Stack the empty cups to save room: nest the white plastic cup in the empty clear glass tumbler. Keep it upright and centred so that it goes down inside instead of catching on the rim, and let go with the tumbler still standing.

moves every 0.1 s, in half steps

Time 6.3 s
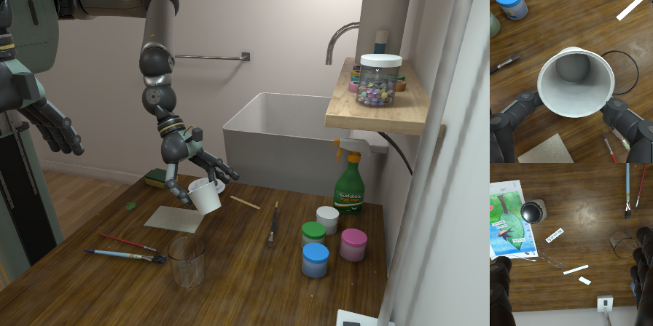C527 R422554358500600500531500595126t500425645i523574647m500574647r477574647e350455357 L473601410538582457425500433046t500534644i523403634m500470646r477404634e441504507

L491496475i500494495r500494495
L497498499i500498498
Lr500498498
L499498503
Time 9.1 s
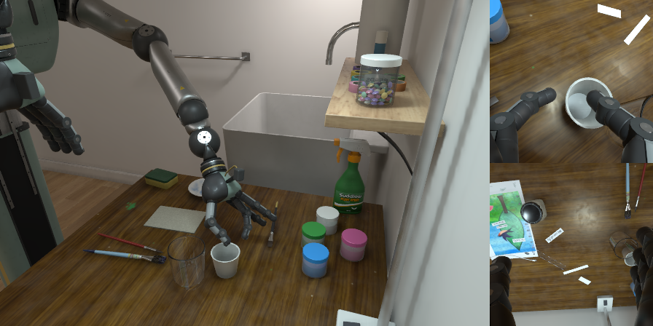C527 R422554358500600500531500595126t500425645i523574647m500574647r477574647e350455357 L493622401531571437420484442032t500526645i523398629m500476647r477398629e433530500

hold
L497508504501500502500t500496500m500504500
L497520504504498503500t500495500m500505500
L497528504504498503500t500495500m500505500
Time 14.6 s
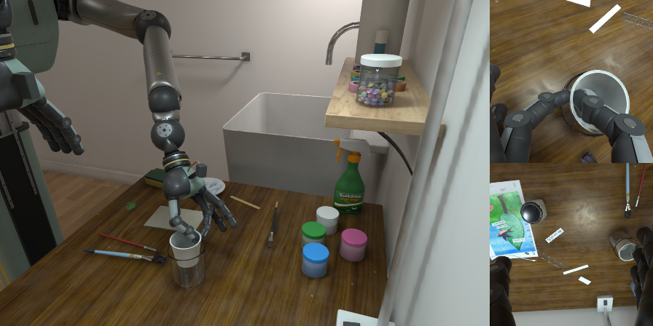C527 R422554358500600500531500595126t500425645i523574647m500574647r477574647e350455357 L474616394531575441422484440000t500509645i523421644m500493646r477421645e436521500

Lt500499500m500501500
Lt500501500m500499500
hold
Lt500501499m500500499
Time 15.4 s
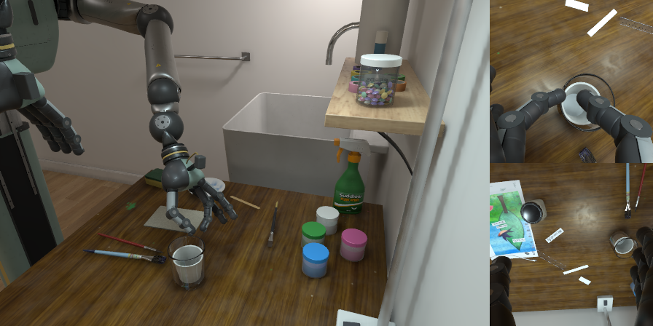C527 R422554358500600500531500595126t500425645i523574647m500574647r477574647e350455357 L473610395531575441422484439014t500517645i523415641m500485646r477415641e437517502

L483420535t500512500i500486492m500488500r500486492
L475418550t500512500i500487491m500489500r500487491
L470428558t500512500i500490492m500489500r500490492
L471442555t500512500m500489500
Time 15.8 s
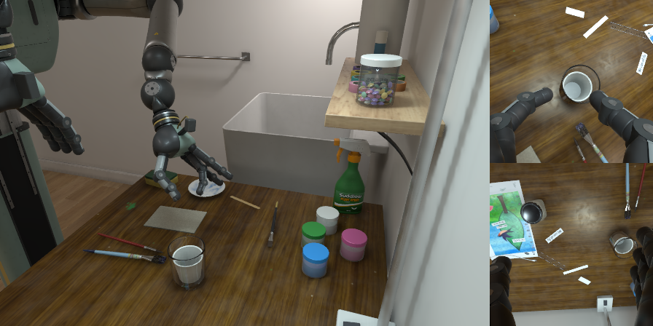C527 R422554358500600500531500595126t500425645i523574647m500574647r477574647e350455357 L469595404531574441422484439038t500529645i523401632m500473646r477401632e443504515

L476458547t500512500i500497497m500488500r500497497e512480551
L481472536t500512500i500496496m500488500r500496496e509490536
L487482526t500513500i500496496m500488500r500496496e505492522
L492490511t500513500m500488500e501494506
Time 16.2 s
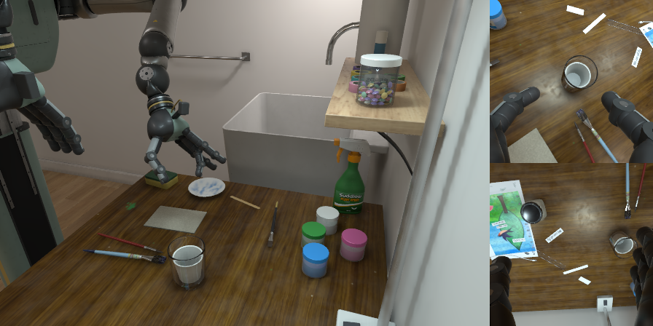C527 R422554358500600500531500595126t500425645i523574647m500574647r477574647e350455357 L464588412531575441422484439069t500544645i523401632m500457646r477401632e445500523

Lt500513500m500488500e501498497
Lt500513500m500488500
Lt500513500m500489500
Lt500509500
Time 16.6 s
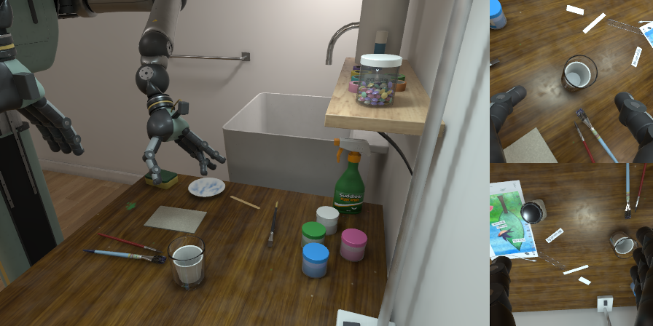C527 R422554358500600500531500595126t500425645i523574647m500574647r477574647e350454357 L464588412531575441422484439098t500558645i523401632m500443647r477401632e445499523

Lm500496500
hold
hold
hold
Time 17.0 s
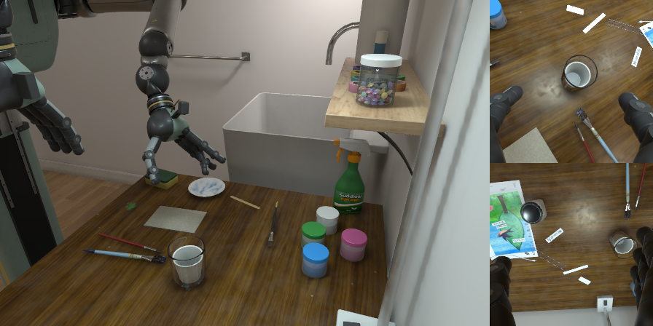C527 R422554358500600500531500595126t500425645i523574647m500574647r477574647e350454357 L464588412531575441422484439103t500561645i523401632m500440647r477401632e445499523

hold
hold
hold
hold
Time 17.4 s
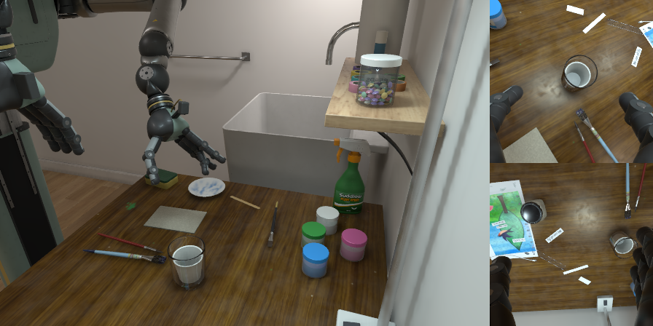C527 R422554358500600500531500595126t500425645i523574647m500574647r477574647e350454357 L464588412531575441422484439103t500562645i523401632m500440647r477401632e445499523

done
